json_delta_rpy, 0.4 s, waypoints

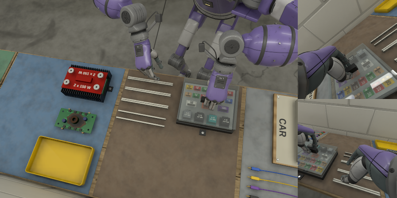R 478 13 108, -13 45 -88, 95 31 1, 23, tips 15 20 125, 15 73 125, 6 43 74, -10 40 66. L 474 225 87, 1 1 -100, -95 -31 -1, 16, tips 15 -32 125, 23 -63 125, 6 -62 126, -10 -43 56. Base. Camera 800 255 827, -27 -28 -92, -54 84 -9

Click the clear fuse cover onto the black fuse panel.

{"right": {"position": {"x": 0.1, "y": 0.3, "z": -0.4}, "thumb": {"thumb_x": 0.2, "thumb_y": -0.1, "thumb_z": 0.0}, "index": {"index_x": 0.0, "index_y": -0.6, "index_z": 0.0}, "middle": {"middle_x": 0.0, "middle_y": 0.1, "middle_z": 0.2}, "ring": {"ring_x": -0.2, "ring_y": 0.1, "ring_z": -0.3}}, "left": {"position": {"x": -13.5, "y": 7.3, "z": 50.0}, "rotation": {"roll": -0.1, "pitch": 0.3, "yaw": 0.0}, "grip": 0.41, "thumb": {"thumb_x": -0.1, "thumb_y": 12.3, "thumb_z": -1.1}, "index": {"index_x": 0.0, "index_y": -11.8, "index_z": 0.0}, "middle": {"middle_x": 0.0, "middle_y": -12.6, "middle_z": -1.0}, "ring": {"ring_x": 0.0, "ring_y": 3.3, "ring_z": 6.5}}, "base": {"forward": -0.2, "left": 0.0, "turn_left": 0.0}}
